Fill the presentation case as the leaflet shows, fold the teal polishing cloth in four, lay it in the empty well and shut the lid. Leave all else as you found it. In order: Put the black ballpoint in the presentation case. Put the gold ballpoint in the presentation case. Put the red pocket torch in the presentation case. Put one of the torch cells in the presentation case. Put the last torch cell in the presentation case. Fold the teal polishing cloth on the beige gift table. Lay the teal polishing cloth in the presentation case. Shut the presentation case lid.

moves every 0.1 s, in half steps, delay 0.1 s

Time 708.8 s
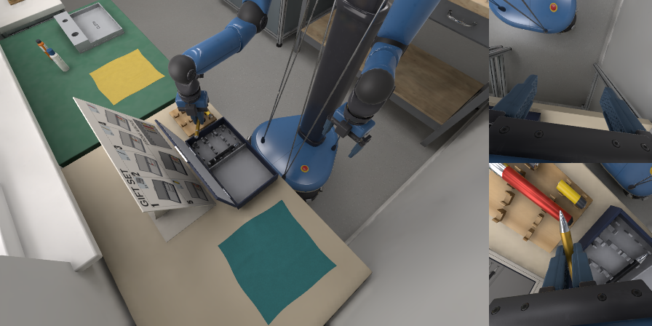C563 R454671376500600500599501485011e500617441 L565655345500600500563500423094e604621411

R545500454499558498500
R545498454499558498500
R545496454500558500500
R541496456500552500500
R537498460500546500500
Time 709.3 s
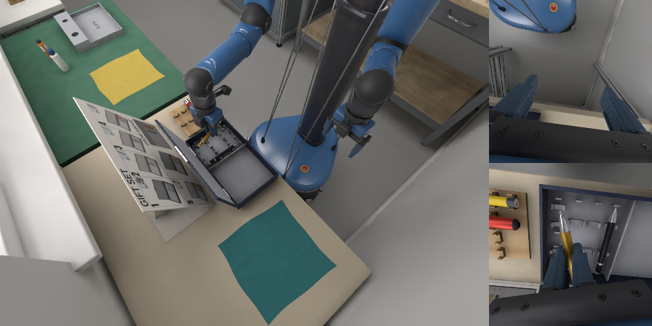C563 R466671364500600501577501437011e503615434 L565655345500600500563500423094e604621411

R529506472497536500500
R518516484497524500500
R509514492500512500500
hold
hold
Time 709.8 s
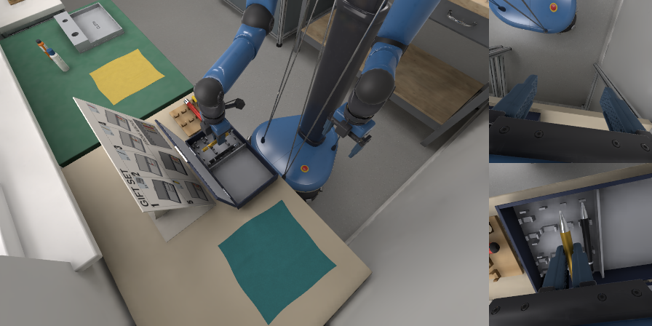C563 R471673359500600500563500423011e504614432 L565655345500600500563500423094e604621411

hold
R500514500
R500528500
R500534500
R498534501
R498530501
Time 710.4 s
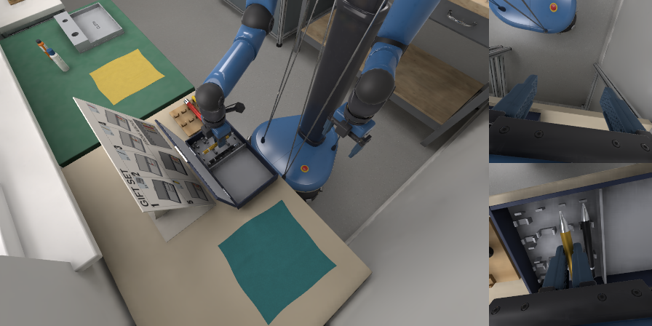C563 R471679359500600500563500423011e504613431 L565655345500600500563500423094e604621411

R500526500498500501500
R500520500
R501516502
R500508500
hold
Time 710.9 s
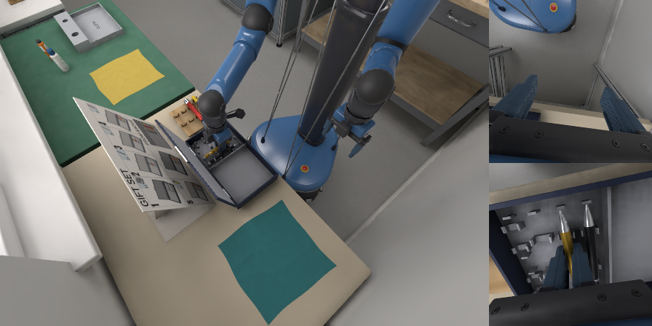C563 R470685359499600500563500423011e504613431 L566655345500600500563500423094e604621411

hold
R500502500499500498510
R500502500499500498506
hold
hold
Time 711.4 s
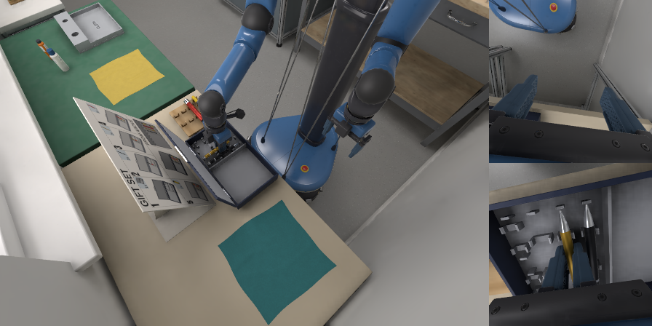C563 R470685359500600499563499423021e504613431 L566655345500600500563500423094e604621411

hold
hold
hold
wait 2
R500470500500500500510
R500442503501496502500
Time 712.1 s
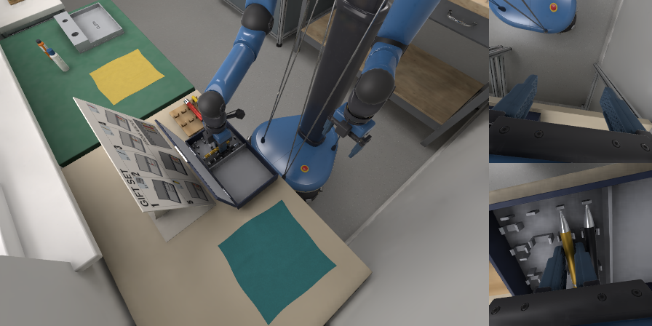C563 R470683359500600499563499423017e504614432 L565655345500600500563500423094e604621411

R489436518501482502500
R478446535502464499500
R470466547502450499500
R464486553503444500500
R460498555503442500500
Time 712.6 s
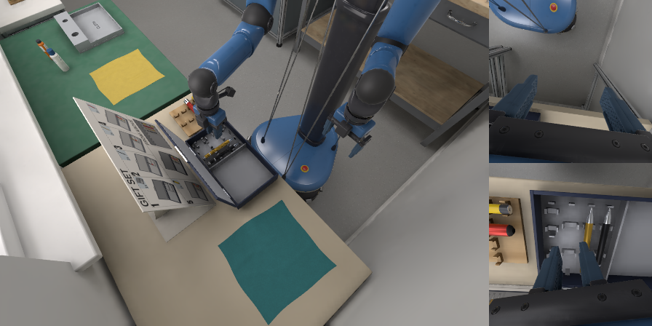C563 R464671369499600500586500449027e504616438 L566655345500600500563500423094e604621411

R462498554500440500500
R463498555500440500500
R463498555501440502500
R463496555503440500500
R463494555502442499500
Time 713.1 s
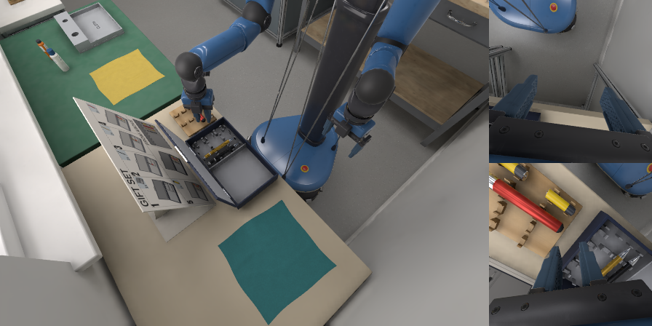C563 R453671384500600500600500504027e503619446 L566655345500600500563500423094e604621411

R463494555500442500500
R463494555500442500500
R465496551501444502500
R470500545501450502500
R478512532502464499500
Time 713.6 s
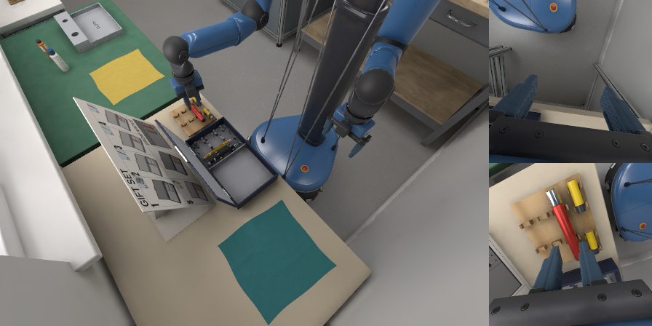C563 R444670398500600500584500554027e502620452 L565655345500600500563500423094e604621411

R484520522500476500500
R494514511500488500500
hold
hold
hold
hold
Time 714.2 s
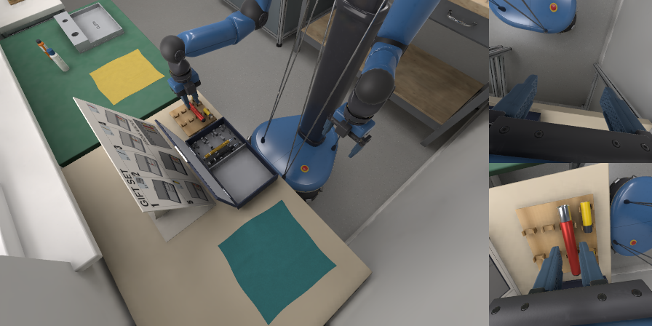C563 R442672401500600500578500563027e502621453 L566655345500600500563500423094e604621411

hold
R499500498
hold
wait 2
R501516502
R501532502500498500500
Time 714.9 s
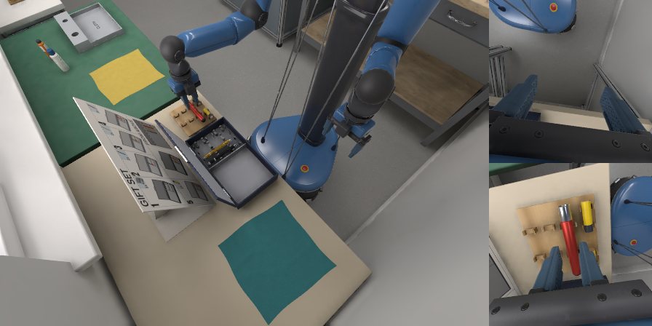C563 R442674401500600500578500563027e501620453 L566655345500600500563500423094e604621411

R501540502
R500538500
R500532500
R500522500
R500510500
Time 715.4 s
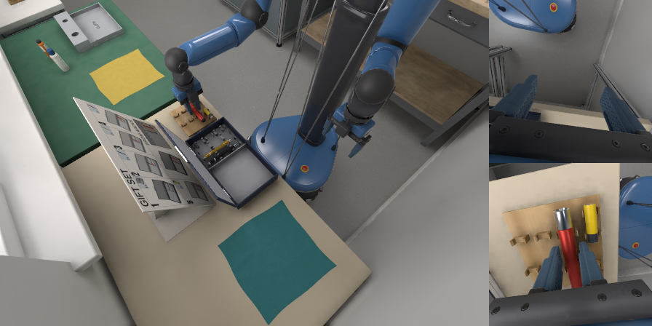C563 R442683401501600500577499564027e502621453 L565655345500600500563500423094e604621411

hold
R500500500
hold
R500500500500500500472
hold
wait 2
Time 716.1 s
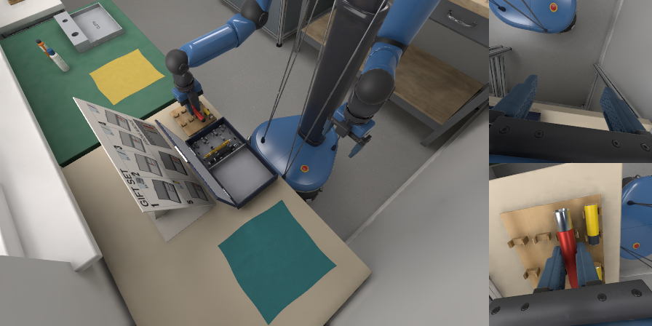C563 R442684401500600500577500564019e502621453 L565655345500600500563500423094e604621411

hold
hold
R500470500
R503444497500504500500
R513444481500522500500
R524456466500542500500
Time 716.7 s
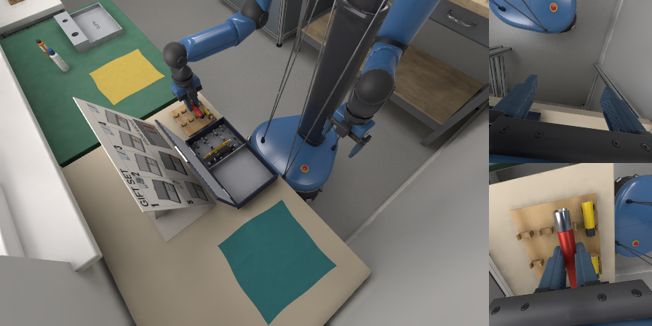C563 R443675399500600500582500558018e502621453 L565655345500600500563500423094e604621411

R527468458500554500500
R529482454500558500500
R530488453500558500500
R530490455500558500500
R530492455500558500500
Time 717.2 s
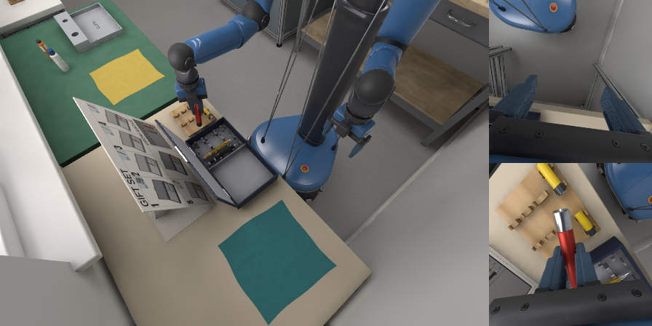C563 R451669387499600500600501508018e502619448 L565655345500600500563500423094e604621411

R529492454499558498500
R529494454497558500500
R529496454498558501500
R530498455500558500500
R530498455500558500500
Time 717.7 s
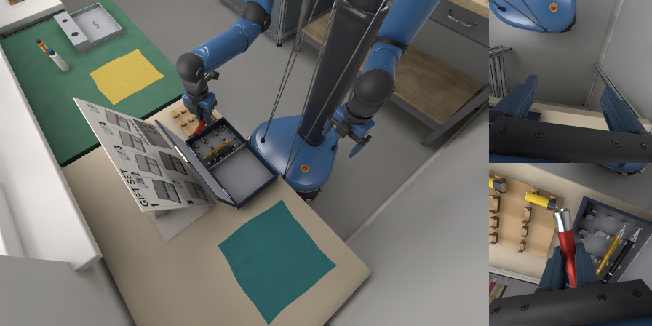C563 R459668374499600500589501454018e503617441 L565655345500600500563500423094e604621411

R527500458499554498500
R524504463499548498500
R518514472498536501500
R511522482498522501500
R505516493500510500500
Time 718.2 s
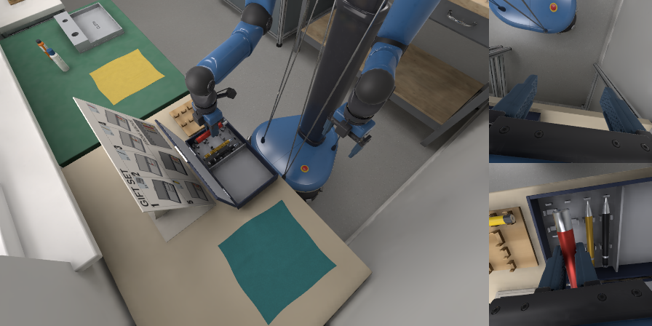C563 R465671366499600500565501424018e503615436 L566655345500600500563500423094e604621411

R502504499
hold
hold
R500514500
R500528500
R500534500
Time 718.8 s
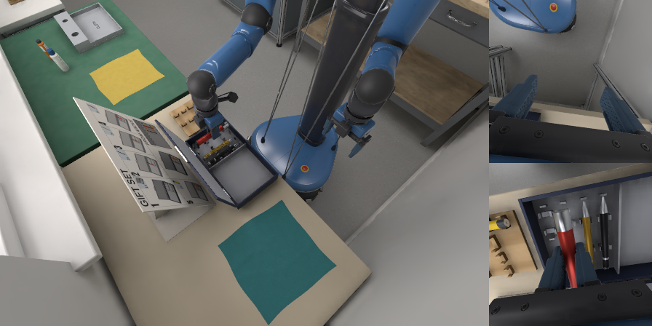C563 R465674365499600500564501423018e503615436 L566655345500600500563500423094e604621411

R500534500
R501532502
R501526502
R500520500
R500514500
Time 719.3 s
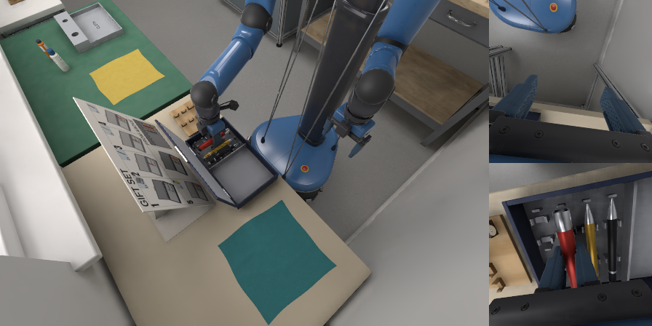C563 R465683365499600500564501423018e503615435 L565655345500600500563500423094e604621411

R500508500
hold
hold
R500500500499500498510
R500500500499500498505
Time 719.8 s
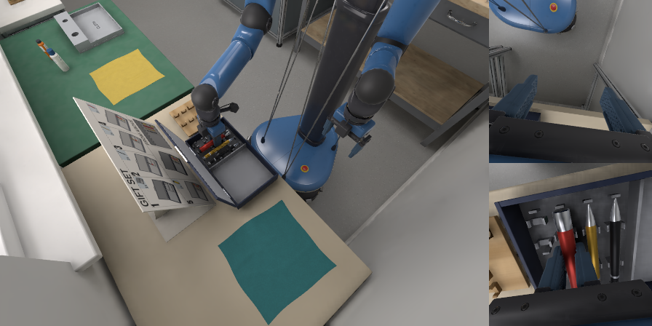C563 R465684365500600500564500423018e503615435 L565655345500600500563500423094e604621411

hold
hold
hold
hold
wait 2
R500470500
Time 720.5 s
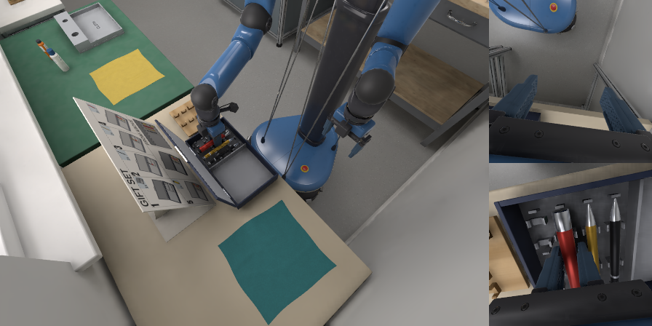C563 R465684365500600500564500423023e503615435 L565655345500600500563500423094e604621411

R500440503500498500500
R498434513496482498500
R494442526493462495500
R490460538490450495500
R488478542489444494500
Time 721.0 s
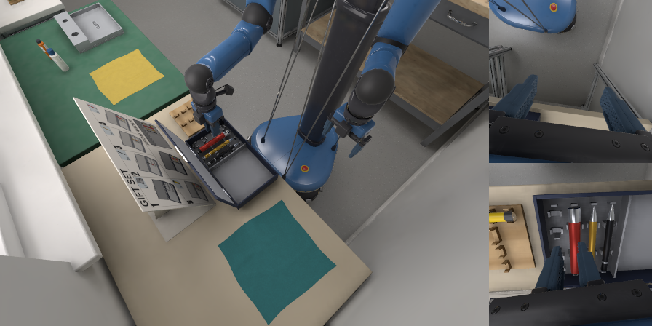C563 R464670370503600495580495441023e504618441 L566655345500600500563500423094e604621411

R487490543488442495500
R487492543486442496500
R488492542486442499500
R488494542484442500500
R490496543482442500500
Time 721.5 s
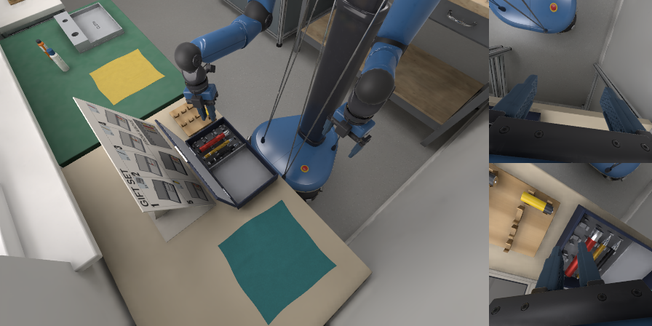C563 R460667382511598485599488493023e505621451 L565655345500600500563500423094e604621411

R488496542482442500500
R488498542481442503500
R489500539480444504500
R490502538481448506500
R492504533484454506500
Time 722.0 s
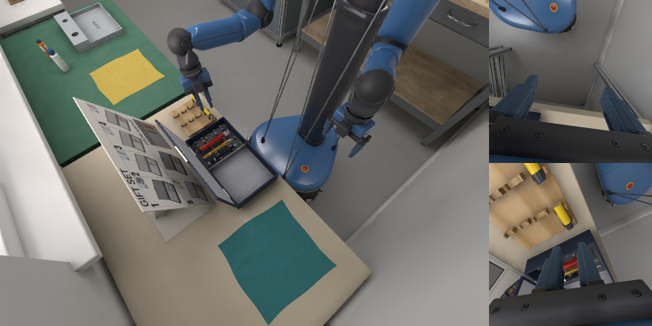C563 R457667393519595475588494547023e506622458 L565655345500600500563500423094e604621411

R495516525487466503500
R497524515491476502500
R498516507494488502500
R498506501
hold
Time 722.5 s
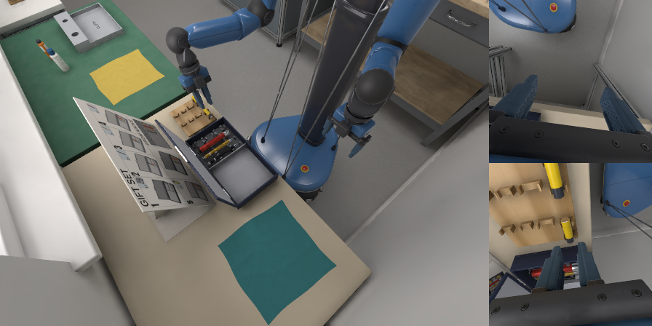C563 R456671397523593471578500563023e507623461 L565655345500600500563500423094e604621411

hold
R500498500501500502496
hold
hold
hold
hold
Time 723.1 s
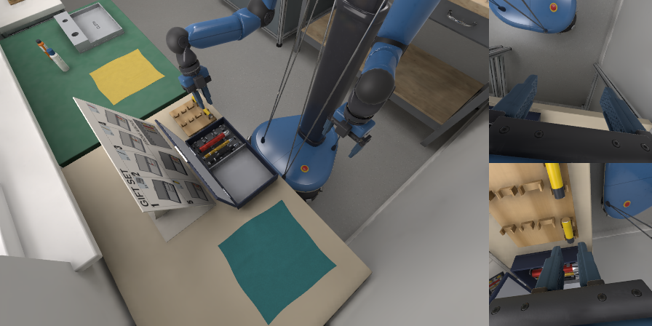C563 R456671397522593472578501563019e507623460 L565655345500600500563500423094e604621411

hold
R502502499
R503516497
R503532497
R502540496
R502538496
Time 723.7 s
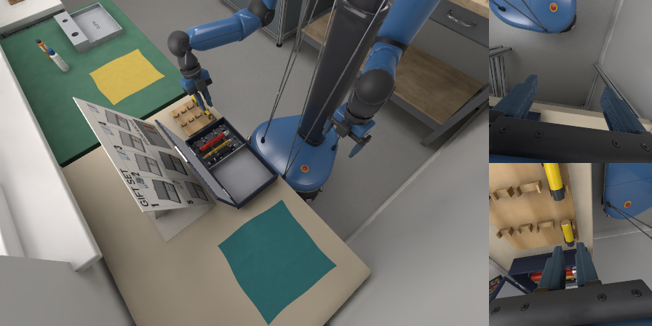C563 R457675396522593472578500563019e508623460 L566655345500600500563500423094e604621411

R503530497
R503522497
R502512499
hold
hold
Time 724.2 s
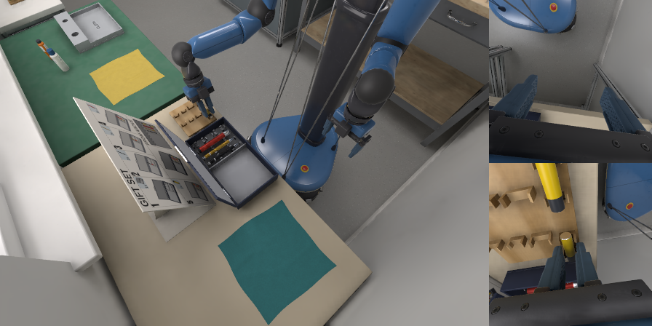C563 R457682395522593472578501563019e508623460 L566655345500600500563500423094e604621411

R500500500502502499480
hold
R500500500500500500500
hold
hold
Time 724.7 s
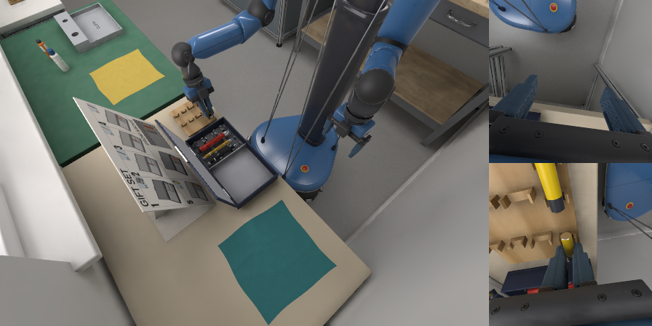C563 R457682395522594472578500563012e508623460 L566655345500600500563500423094e604621411

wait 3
R500472500
R500446497500504500500
R497444484506522500500
R492458470510542502500
R490474461510552502500
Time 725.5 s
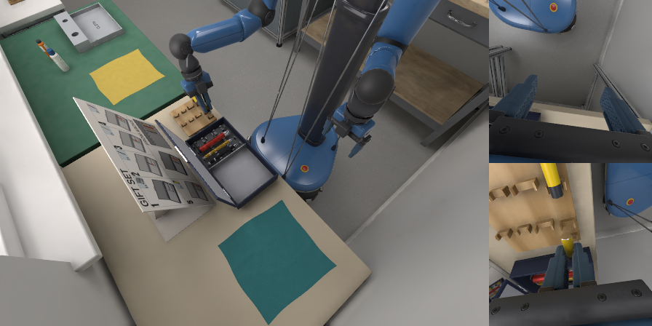C563 R457672393518594473585499553012e508623459 L565655345500600500563500423094e604621411

R490486458510556502500
R489492457507556502500
R489494459505558503500
R489494459504558505500
R490494458501558504500
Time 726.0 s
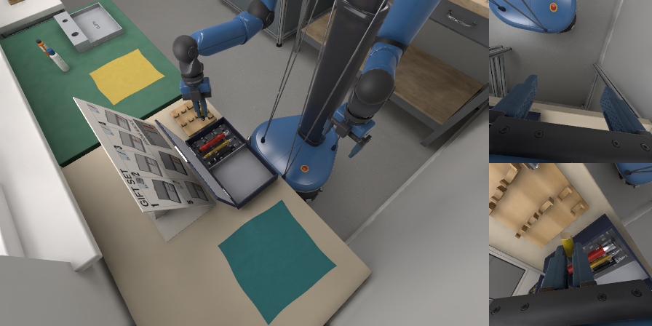C563 R454669382501597475600499502012e507622454 L565655345500600500563500423094e604621411

R490496458498558504500
R490496458497558505500
R490494458494558505500
R492492460493556504500
R491494463491552505500
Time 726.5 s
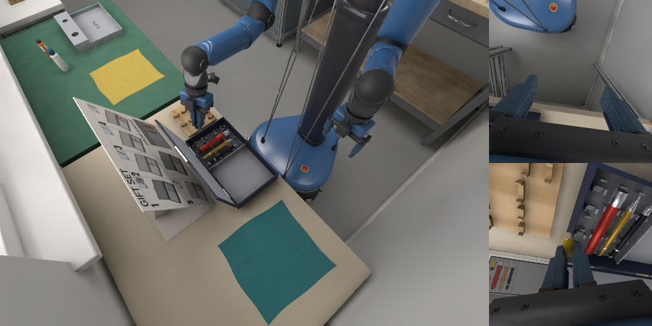C563 R451668370484596476586502449012e506620448 L565655345500600500563500423094e604621411

R491498465491546505500
R495510476491536502500
R497518484494524502500
R499514493
R499504498498502501500
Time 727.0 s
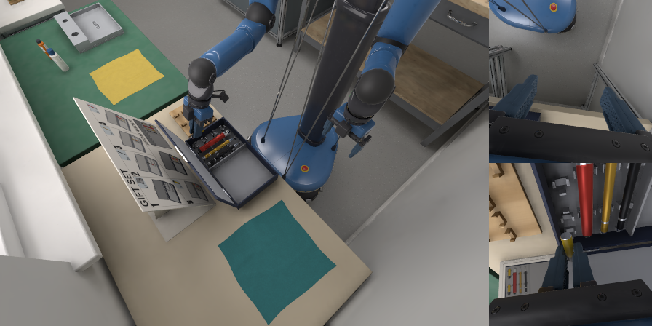C563 R449670363472594478564500423012e506619445 L565655345500600500563500423094e604621411

hold
hold
R501514502
R501528502498502501500
R500534500
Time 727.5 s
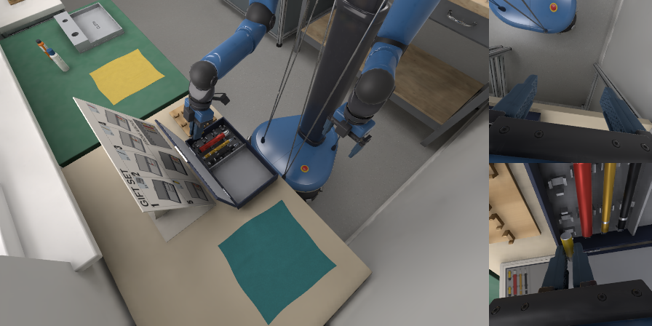C563 R449672363472593477563500423012e507620445 L566655345500600500563500423094e604621411

R500534500
R500530500
R501526502
R501520502
R500514500
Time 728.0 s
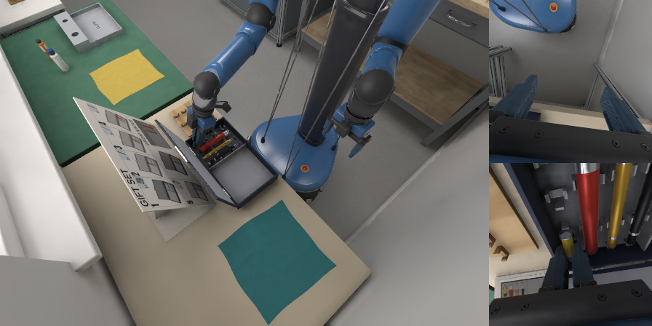C563 R450681363472593477563500422012e507620445 L565655345500600500563500423094e604621411

R500508500
hold
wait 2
R500500500500500500510
R500500500500500500503
hold
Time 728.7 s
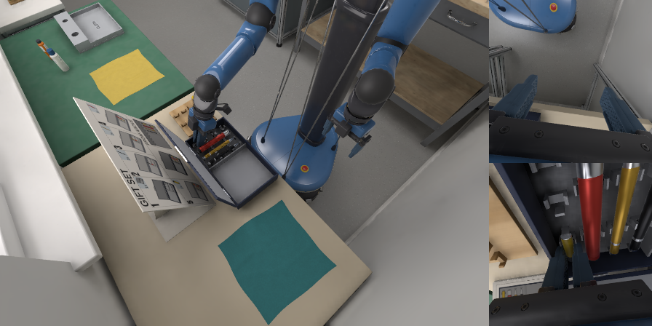C563 R450682363472593477563500422012e507619445 L566655345500600500563500423094e604621411

hold
hold
hold
hold
hold
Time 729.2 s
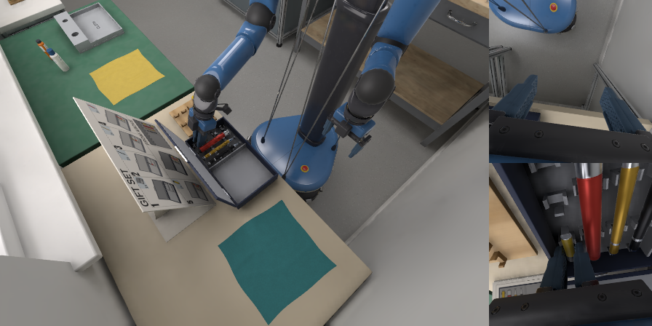C563 R449682363472593477563500422015e507619445 L565655345500600500563500423094e604621411

hold
R500470500500500500504
R500440503500496500500
R497434521504482499500
R494444542509464495500
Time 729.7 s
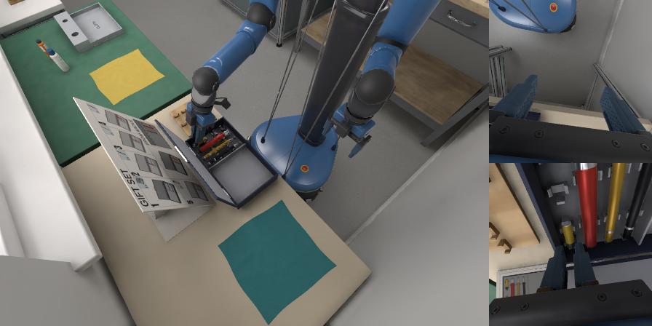C563 R449673365473593476567501426019e507620447 L566655345500600500563500423094e604621411

R493462556510450494500
R491482563509444495500
R491492566509442495500
R491496566507440496500
R492496565505440496500
